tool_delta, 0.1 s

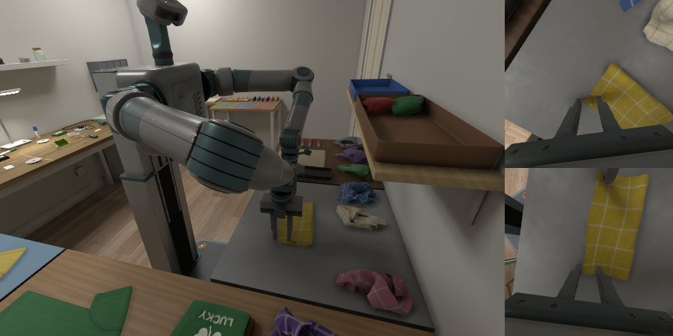R 70 593 628, 2 100 9, 97 0 -23, 37. L 120 592 845, -3 99 -10, 53 -7 -85, 37. Camera 1377, -2 46 89, 100 5 0

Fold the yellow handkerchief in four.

R502498480500500499503 L498499481500500500503
